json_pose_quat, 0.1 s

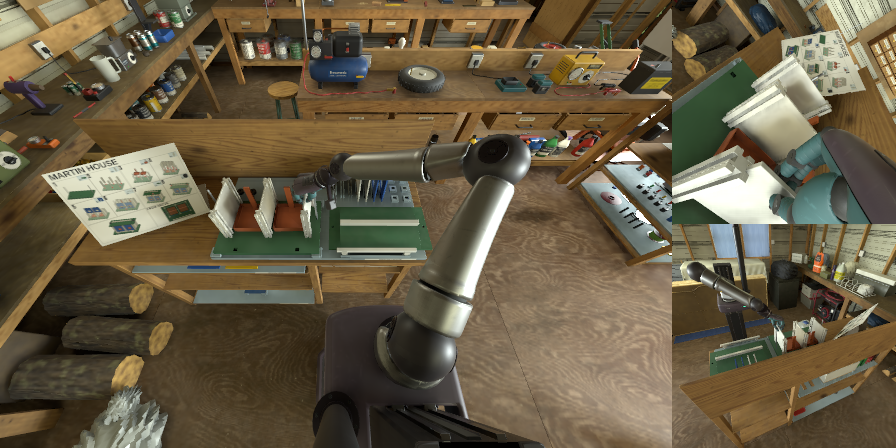R 537 266 187, 26 9 -96, 1 100 9, 0, tips 15 39 124, 24 54 126, 6 54 125, -10 41 58, -19 36 59. Base. Head 0 56. Camera 14 154 809, 56 0 -83, 0 -100 0
{"arm": {"position": [0.537, 0.266, 0.187], "rotation": [0.133, 0.011, 0.990, 0.045], "gripper": 0.000, "thumb": [0.015, 0.039, 0.124], "index": [0.024, 0.054, 0.126], "middle": [0.006, 0.054, 0.125], "ring": [-0.010, 0.041, 0.058], "little": [-0.019, 0.036, 0.059]}, "base": [0.000, 0.000, 0.000], "head": [0.000, 0.977]}

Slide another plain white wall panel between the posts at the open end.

{"arm": {"position": [0.537, 0.265, 0.168], "rotation": [0.134, 0.011, 0.990, 0.045], "thumb": [0.018, 0.065, 0.111], "index": [0.020, 0.039, 0.119], "middle": [0.005, 0.041, 0.118], "little": [-0.019, 0.036, 0.060]}}
